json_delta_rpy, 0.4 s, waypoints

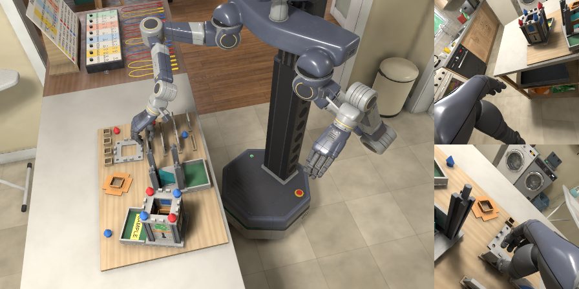R 555 -185 108, 0 0 -100, 93 -37 0, 20, tips 15 29 124, 22 64 126, 4 64 125, -13 65 122, -28 67 109. L 275 411 279, 0 0 -100, -100 0 0, 96, tips 15 12 123, 21 -106 124, 4 -106 125, -13 -107 122, -28 -104 102. Base. Camera 970 745 1219, -41 -49 -77, -74 67 -3

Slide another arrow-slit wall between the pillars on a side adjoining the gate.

{"right": {"position": {"x": 0.4, "y": -0.1, "z": -31.2}, "rotation": {"roll": 0.0, "pitch": 0.1, "yaw": -0.4}, "thumb": {"thumb_x": 0.1, "thumb_y": -0.1, "thumb_z": 0.0}, "index": {"index_x": 0.0, "index_y": 0.1, "index_z": 0.0}, "middle": {"middle_x": 0.0, "middle_y": -0.6, "middle_z": 0.0}, "ring": {"ring_x": 0.0, "ring_y": 0.3, "ring_z": 0.0}, "little": {"little_x": 0.1, "little_y": 0.1, "little_z": 0.0}}, "left": {"position": {"x": -0.2, "y": 0.1, "z": -0.1}}, "base": {"forward": 0.0, "left": -0.1, "turn_left": 0.0}}
